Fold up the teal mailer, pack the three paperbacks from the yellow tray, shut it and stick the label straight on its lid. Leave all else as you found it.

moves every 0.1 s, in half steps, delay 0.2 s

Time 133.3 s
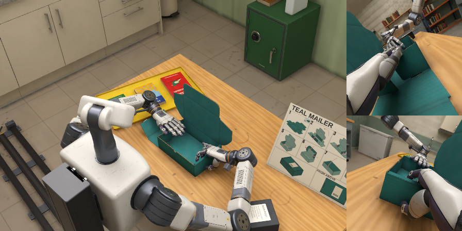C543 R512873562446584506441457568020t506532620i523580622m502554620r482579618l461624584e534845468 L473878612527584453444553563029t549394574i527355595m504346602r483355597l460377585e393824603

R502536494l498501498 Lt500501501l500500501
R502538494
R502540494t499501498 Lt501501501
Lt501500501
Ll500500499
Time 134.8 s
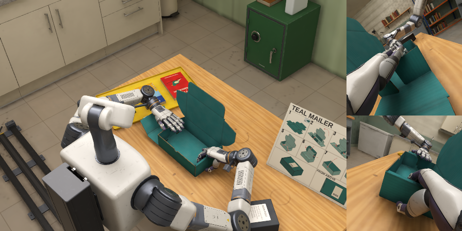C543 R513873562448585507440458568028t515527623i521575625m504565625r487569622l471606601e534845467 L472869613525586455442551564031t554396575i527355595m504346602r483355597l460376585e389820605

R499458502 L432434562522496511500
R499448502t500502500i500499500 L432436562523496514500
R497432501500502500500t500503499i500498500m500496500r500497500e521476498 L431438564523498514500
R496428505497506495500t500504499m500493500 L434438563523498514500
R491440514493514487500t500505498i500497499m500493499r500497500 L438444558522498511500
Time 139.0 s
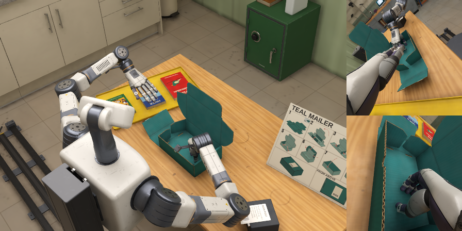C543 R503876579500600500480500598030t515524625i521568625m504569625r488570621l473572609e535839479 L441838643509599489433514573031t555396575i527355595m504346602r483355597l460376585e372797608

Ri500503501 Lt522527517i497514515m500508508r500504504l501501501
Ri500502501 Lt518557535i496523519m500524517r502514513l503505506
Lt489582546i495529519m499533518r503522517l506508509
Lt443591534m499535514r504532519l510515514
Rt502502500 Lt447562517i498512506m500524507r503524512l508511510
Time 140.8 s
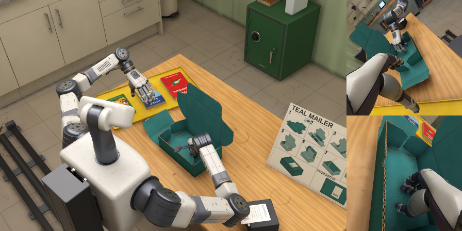C543 R502876579500600500479500598030t514524624i521570625m504569625r488570621l473572609e535839479 L442840642512598486434518573096t515512623i521394624m504393626r487393621l473397603e373798608

L539554489474502477500
Rt504503500 L543560489474502477500
L544564487474502477500
Ri500501501 L536576486480502483500
L525592487488502490500
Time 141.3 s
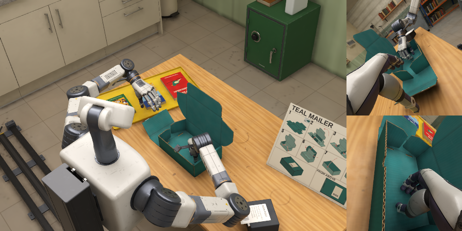C543 R502876579500600500479500598030t514524624i521570625m504569625r488570621l473572609e535839479 L453853637530588464442547567096t515512623i521394624m504393626r487393621l473397603e385809608

L519584485
L521560481
L525532474505500506500e486506498
L531518468512500510500e468494500
Rt504504499 L535512463518500516500e460486502
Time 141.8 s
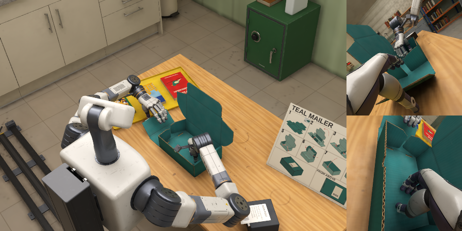C543 R502876579500600500479500598030t515524625i521569626m504569625r488570621l473572609e535839479 L458869632533585459445553565096t515512623i521394624m504393626r487393621l473397603e392817606

L538514460525500521500e465482504
Rt504505499 L535512463520500517500
Rt504505500 L529508469
Ri500503501 L519496481
Rt504505500 L511480491
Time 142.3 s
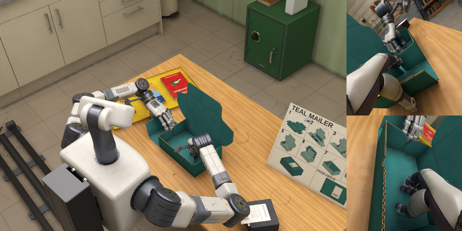C543 R502876579500600501479499598030t515523624i521569625m504569625r488570621l473572609e535839479 L466872623521594473439534572096t515513623i521394624m504393626r487393621l473397603e385815606

L510468495t500499500
Ri500503500 L513464492
Rt504506499 L517460485
L521456481
Rt504505500 L524454478
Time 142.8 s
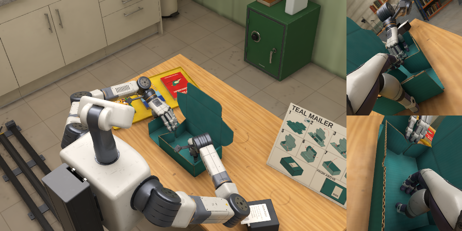C543 R503876579500600500479500598030t515524624i521569625m504569625r488570621l473572609e535839479 L469865620521594473439534572096t515513622i521394624m504393626r488393621l473397603e383813607

L528456471t500500499e498480506
Ri499502501 L534460465t499502499
Ri499501501 L540466460t499502499
L541472456
Rt505505500 L542476455
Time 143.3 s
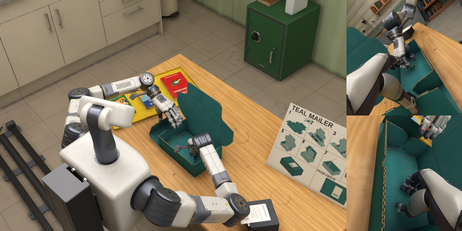C543 R503876579500600500479500598030t515524624i521570625m504569625r488570621l473572609e535838479 L475854612521594474439534572096t515517620i521394624m504393626r488393621l473397603e382809608

L542486455t500497501
L541496458t501496502
L514484490t501496503e505490504
Rt505505499 L480462531
L447458567
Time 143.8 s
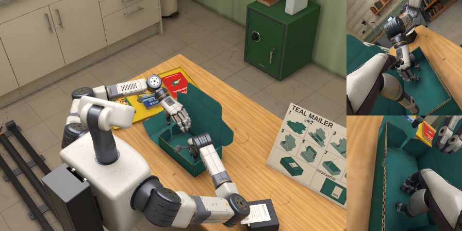C543 R502876579500600500479500598030t515524625i521570626m504569625r488570621l473572609e535839479 L485849600521594473439534572096t514514621i521394624m504393626r488393621l473397603e386809608

Ri500501500 L433478579499500502500
L425496583501500503500
L428504582501500503500e471486497
L428506582501500503500e479484500
L427506584501500503500e487486500
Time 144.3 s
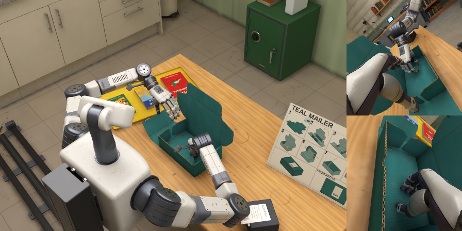C543 R503876579500600500479500598030t515524624i521570625m504569625r488570621l473572609e535839479 L470842616521594474439533572096t515512623i521394624m504393626r488393621l473397603e380804608

L431506579501500503500
L435508572
L447508561501500503500
L460506548
L478504531
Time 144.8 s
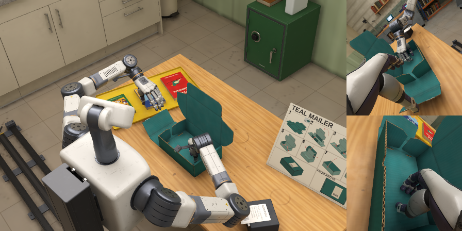C543 R503876579500600500479500598030t515524624i521570625m504569625r488570621l473572609e535839479 L451843636520595475438532572096t515512623i521394624m504393626r488393621l473397603e377802608

hold
Ri499500500
hold
hold
hold
L508514502497500497500
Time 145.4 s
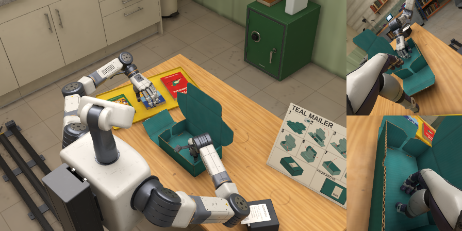C543 R503876579500600500479500598030t515524624i521570625m504569625r488570621l473572609e535839479 L448843639519595476438531572096t515512623i521394624m504393626r488393621l473397603e378802609

L515524500492500493500
L522538497485500489500
Rt505505500 L527546496481500486500
L530560493478500483500
L530570491478500483500
L524582491487500489500e549540492
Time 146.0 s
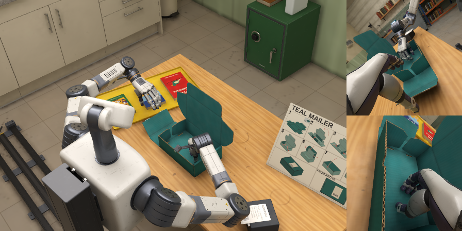C543 R503876579500600500479500598030t515524624i521570625m504569625r488570621l473572609e535839479 L452849638526591468441541569096t515512623i521394624m504393626r488393621l473397603e382806608

Ri500499501 L518586491495500496500e538532491
L517570486
L519548479
L526526472506500506500
Ri500501500 L532516466513500512500
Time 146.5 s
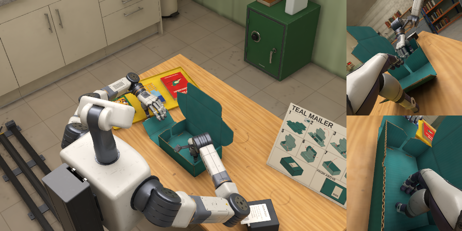C543 R503876579500600500479500598030t515524625i521569626m504569625r488570621l473572609e535839479 L457867634534585459445553564096t515512623i521394624m504393626r488393621l473397603e393816606

L536512461522500517500
Rt504506499 L536514459525500521500
L532512464517500514500
Ri501500500 L527506473
L517490486e495490503
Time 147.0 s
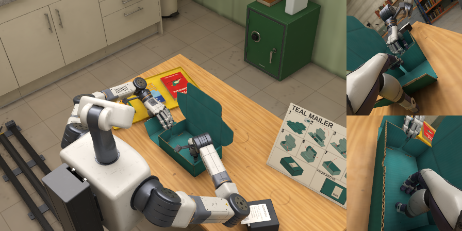C543 R503876579500600500479500598030t515524625i521569626m504569625r488570621l473572609e535839479 L465871624522594472439535571096t515513623i521394624m504393625r488393621l473397603e385815606

L511476493500500500500
L510466495
L514462488t500499500
Rt503506499 L517458485
Ri499500500 L521456481
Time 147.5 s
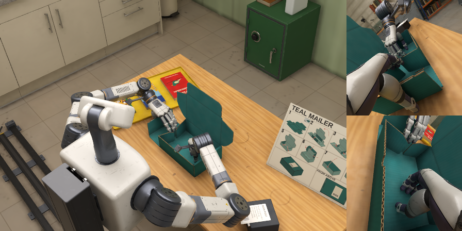C543 R503876579500600500480500598030t516524624i522569625m504569625r488570621l473572609e535839479 L468866620521594474439534572096t515513623i521395624m504393626r488393621l473397603e383812607

Rt502506499 L524456476
Rt502506500 L531458470t501497501
L535462463
L541466458e507486504
L544472453t500496501
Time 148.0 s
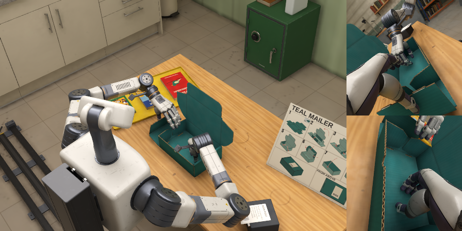C543 R503876579500600500479500598030t515524624i521569625m504569625r488570621l473572609e535839479 L473856614521594474439534572096t515514622i521394624m504393626r488393621l473397603e382810608

L542480453t499498500
L539492456t499500500
L534494467
L503476503
L470458543
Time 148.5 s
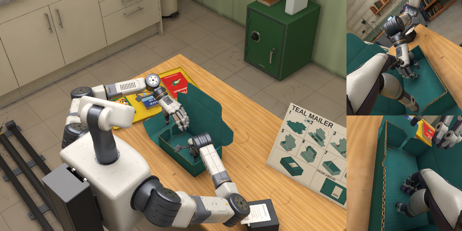C543 R503876579500600500479500598029t515525625i521570625m504569625r488570621l473572609e535838479 L483849602521594474439534572096t515512622i521394624m504393626r488393621l473397603e385808608

Rt502505499i501499500 L441462574500500500500e467468504
R501528498500502500500 L430482581
L425498583501500503500
L425506583
L425508583501500503500
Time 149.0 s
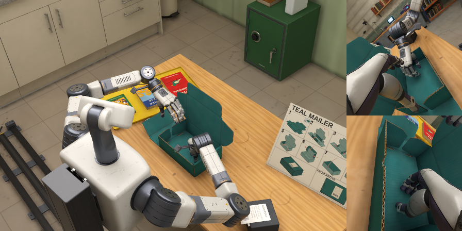C543 R503876579500600500480500598030t515524624i521569625m504569625r488570621l473572609e535839479 L473842613521594474439534572096t515512623i521394624m504393626r488393621l473397603e379803609

Ri500499500 L427506584501500503500
L431506577e496488501
L440506569501500503500
L453506556
Ri499499500 L465506543
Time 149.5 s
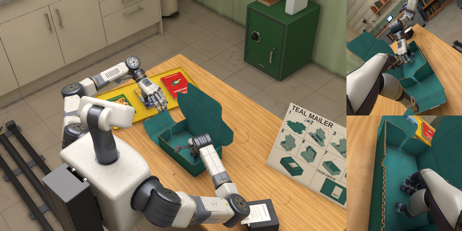C543 R503876579500600500480500598030t515524624i521570625m504569625r488570621l473572609e535839479 L456843631520595475438532572096t515512623i521394624m504393626r488393621l473397603e377802608

L481504526
hold
hold
Rt502505500
hold
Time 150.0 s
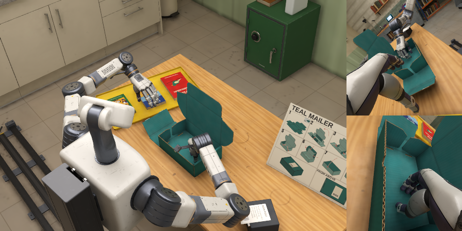C543 R503876579500600500480500598030t515524624i521569625m504569625r488570621l473572609e535839479 L448843639520595476438531572096t515512623i521394624m504393626r488393621l473397603e378801609

hold
hold
L503506505
R501528498
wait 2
Ri501498500
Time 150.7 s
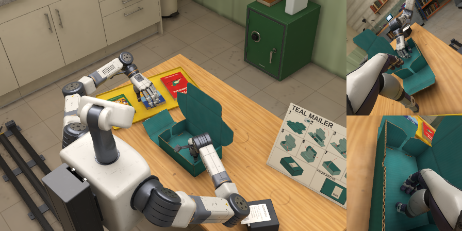C543 R503876579500600500480500598030t515525624i521569625m504569625r488570621l473572609e535839479 L448843639520595476438531572096t515512623i521394624m504393626r488393621l473397603e378801609

Rt502504499
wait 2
Ri500499501 L508512502497500497500
L513524498492500493500
L520538496485500489500
L525546493481500486500
Rt501505500 L530558493478500483500
Ri500501500 L530570491480500483500
